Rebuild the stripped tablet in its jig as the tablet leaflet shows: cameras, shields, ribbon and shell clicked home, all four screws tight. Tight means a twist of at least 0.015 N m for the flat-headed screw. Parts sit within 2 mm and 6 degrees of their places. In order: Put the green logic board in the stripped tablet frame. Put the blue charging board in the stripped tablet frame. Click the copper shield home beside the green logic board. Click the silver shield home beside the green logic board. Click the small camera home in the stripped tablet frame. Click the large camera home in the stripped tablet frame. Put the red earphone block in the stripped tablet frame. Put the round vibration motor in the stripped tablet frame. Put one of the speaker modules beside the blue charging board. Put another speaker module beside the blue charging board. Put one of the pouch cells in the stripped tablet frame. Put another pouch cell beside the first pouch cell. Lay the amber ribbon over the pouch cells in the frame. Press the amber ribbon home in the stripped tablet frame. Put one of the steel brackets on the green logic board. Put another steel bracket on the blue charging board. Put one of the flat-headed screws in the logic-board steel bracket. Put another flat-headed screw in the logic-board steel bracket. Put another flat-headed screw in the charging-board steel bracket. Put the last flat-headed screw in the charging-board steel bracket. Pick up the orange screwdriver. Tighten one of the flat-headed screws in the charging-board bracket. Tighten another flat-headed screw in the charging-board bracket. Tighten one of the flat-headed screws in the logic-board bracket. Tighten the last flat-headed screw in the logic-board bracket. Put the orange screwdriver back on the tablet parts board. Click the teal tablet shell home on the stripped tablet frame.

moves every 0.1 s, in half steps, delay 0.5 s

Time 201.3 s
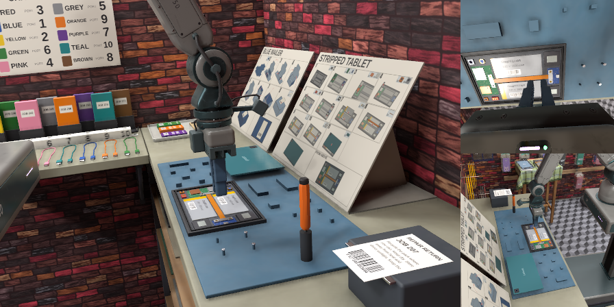C516 R491579447500600500525500403012e446445433

R507522489
hold
R500504500
hold
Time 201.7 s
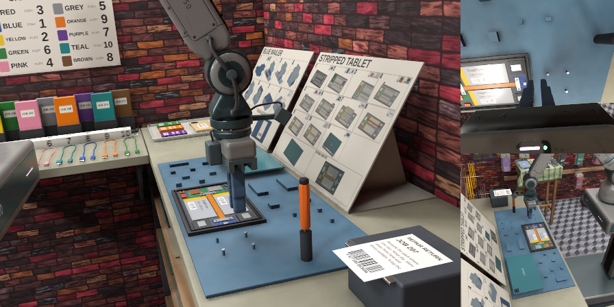C516 R499581429500600500525500403012e450448423

hold
R498510500
R498518500
R500520500
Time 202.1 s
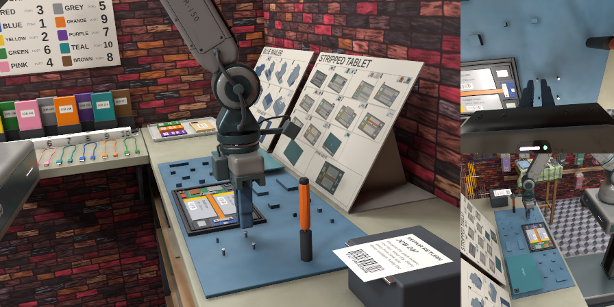C516 R500584427500600500525500403012e452450423

R502514500
R500506500
hold
hold
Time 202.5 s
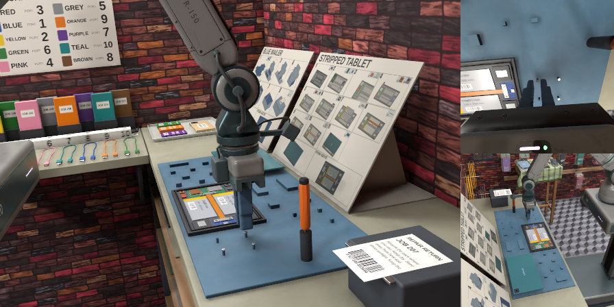C516 R500586427500600500525500403012e453452423

R500500500500500500494
hold
hold
hold
hold
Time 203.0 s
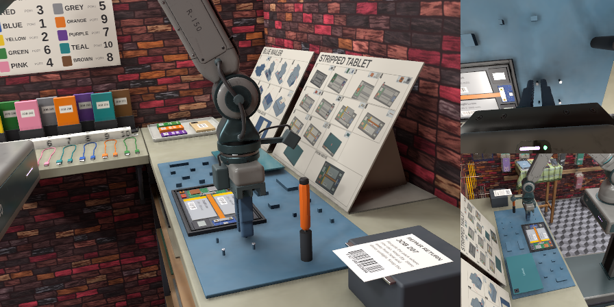C516 R500588427500600500525500403012e454453423

hold
R500484502
R497470508
R488462539
R477468574
R473480600
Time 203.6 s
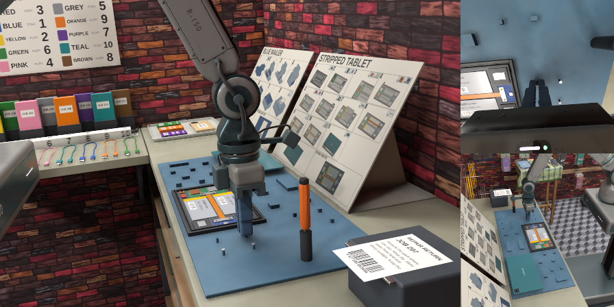C516 R500588427500600500525500403005e454453423

R468492608
R468500610
R468500612
R468500612
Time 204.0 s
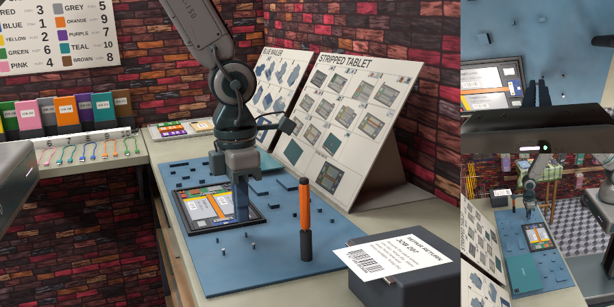C516 R498582432500600500525500403005e451449425

R468502608
R474512592
R480520570
R488524539
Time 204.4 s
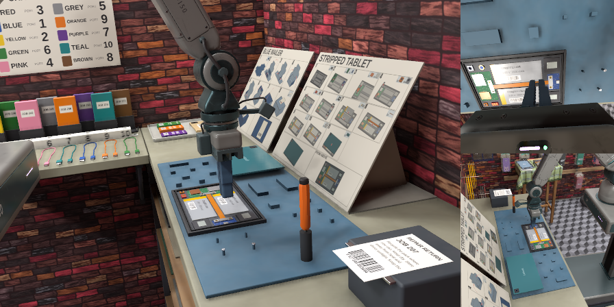C516 R491580458500600500525500403005e445447443

R495522514
R500514502
hold
hold
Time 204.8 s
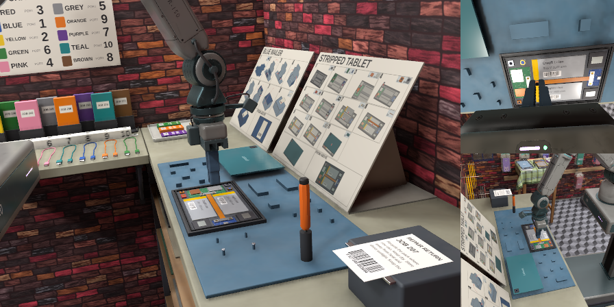C516 R485583478500600500525500403005e442450455

hold
R500506500
R500512500
R500510500
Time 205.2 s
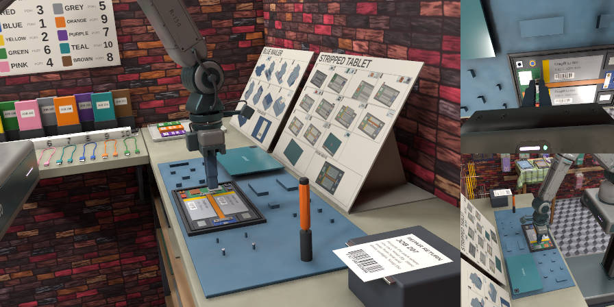C516 R485586479500600500525500403005e443452457

hold
R500500498
hold
hold
R500500500
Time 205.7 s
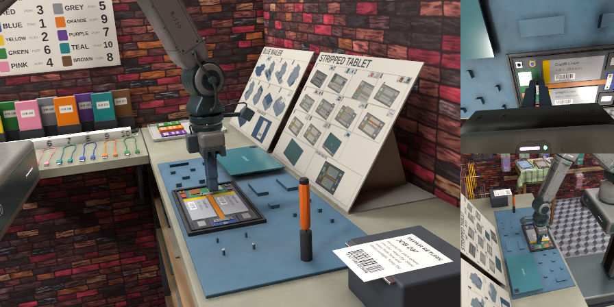C516 R485587480500600500525500403005e443453457

hold
R500502500
R500504500
hold
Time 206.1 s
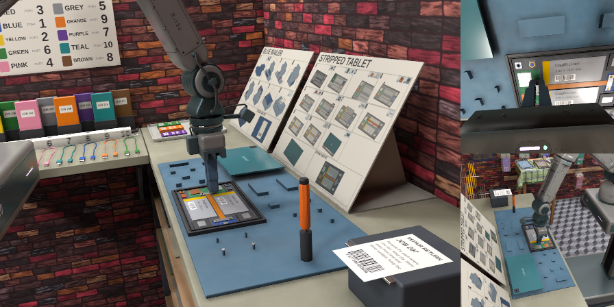C516 R485588479500600500525500403005e443453457

R500502500
hold
R500500500500500500510
R500500500500500500507
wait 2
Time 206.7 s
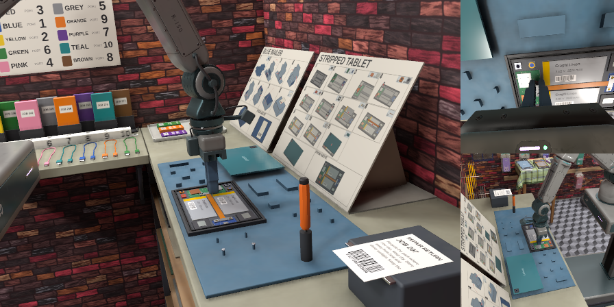C516 R485588479500600500525500403005e444453457

hold
hold
R500486500
R500468498
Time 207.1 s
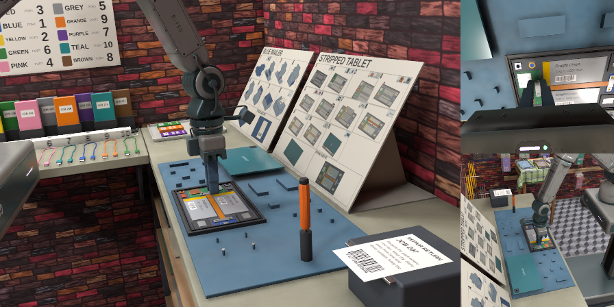C516 R485588479500600500525500403012e444454458

R506444482
R511432463
R518446433
R524474408
R529492396
R532498394
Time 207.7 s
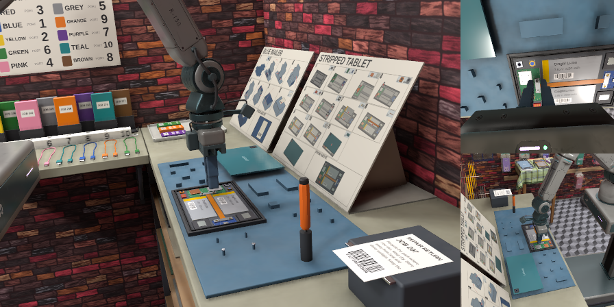C516 R485582478500600500526500403012e441449455

R532500394
R530500394
R529500396
R529500396
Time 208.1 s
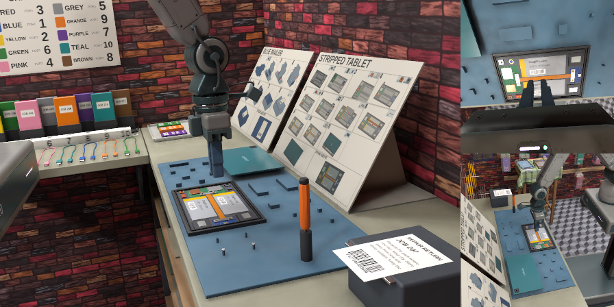C516 R490575461500600500525500403012e441443443

R529504396
R527512402
R521530426
R514544453
